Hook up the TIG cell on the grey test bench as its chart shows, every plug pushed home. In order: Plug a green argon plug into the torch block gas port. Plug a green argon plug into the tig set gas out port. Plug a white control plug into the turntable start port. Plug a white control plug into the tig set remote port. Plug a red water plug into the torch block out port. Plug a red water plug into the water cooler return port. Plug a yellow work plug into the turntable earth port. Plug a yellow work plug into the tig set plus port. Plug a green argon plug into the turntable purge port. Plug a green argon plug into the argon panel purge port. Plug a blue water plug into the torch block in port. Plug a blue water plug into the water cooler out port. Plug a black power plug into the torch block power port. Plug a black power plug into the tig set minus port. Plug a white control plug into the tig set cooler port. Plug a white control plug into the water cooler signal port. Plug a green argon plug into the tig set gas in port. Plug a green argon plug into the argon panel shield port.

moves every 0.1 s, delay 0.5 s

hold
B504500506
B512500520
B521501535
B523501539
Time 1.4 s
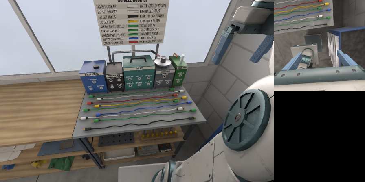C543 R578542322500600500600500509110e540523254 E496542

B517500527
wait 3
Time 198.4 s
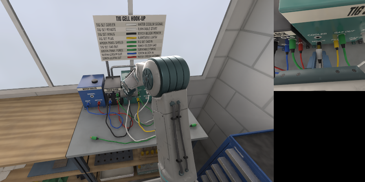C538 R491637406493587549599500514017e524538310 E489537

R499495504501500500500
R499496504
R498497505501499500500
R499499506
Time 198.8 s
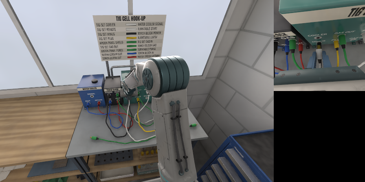C538 R490637406493587549599500514017e524538310 E489537

R499500506
R499501505
R499502505
R500503505
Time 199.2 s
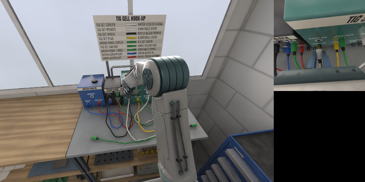C538 R490635408492586550599500515017e524538311 E489537

R500502505
R499501505
R499500505
R499500506
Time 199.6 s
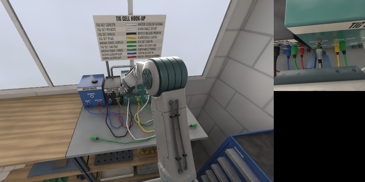C538 R489636410492586550599500515017e523539313 E489537

R498500507
R498500507
R498500507
R498500508
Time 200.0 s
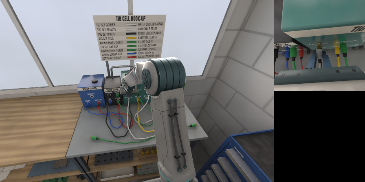C538 R489636413492586550599500515017e523541315 E489537

R497500509
R497500510
R497500509e503503505
R497500509
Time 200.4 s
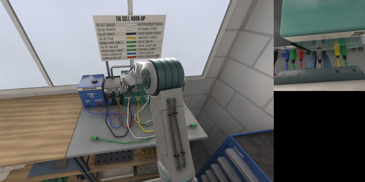C538 R489636414493586550599500515017e523541316 E489537

R497500511
hold
R499501502500500500500
R499501502502500501500
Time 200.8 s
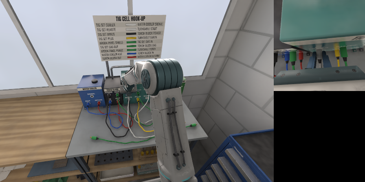C538 R489636416493587549599500515017e523542318 E489537

hold
hold
hold
hold
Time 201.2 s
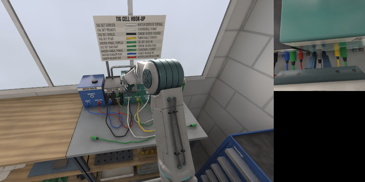C538 R489636415493587548599500514017e524542317 E489537

R500500501500500500500
hold
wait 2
R500500500
hold
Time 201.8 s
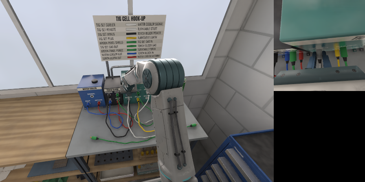C538 R489636415493587549599500514017e524542317 E489537

hold
hold
R500500500500500500512
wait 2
R501492496501500500497
R503480489
R512472477501503500500
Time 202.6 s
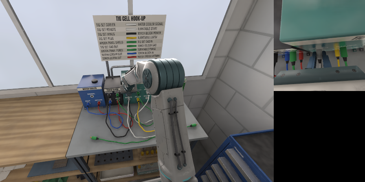C538 R489636415493587549599500514028e524542317 E489537

R526473466500508500500
R541485463500515500500
R554502465500521500500
R562512470499525500500
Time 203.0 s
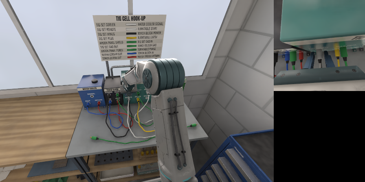C538 R489634414493586550599500514026e525540313 E489537

R567510474499527500500
R570505478500527500500
R571502480500527500500
R571501481499527500500
